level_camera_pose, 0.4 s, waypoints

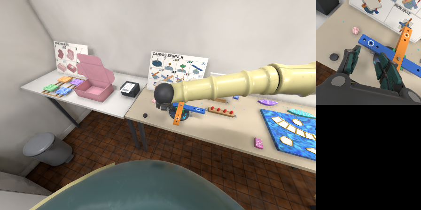R 39 465 452, 5 83 56, 100 -1 -8, 52. Base. Camera 576, 0 72 69, 100 0 0
R510616363505583556600499492052 B500500500

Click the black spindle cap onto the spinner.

R478627365484583554596500528052
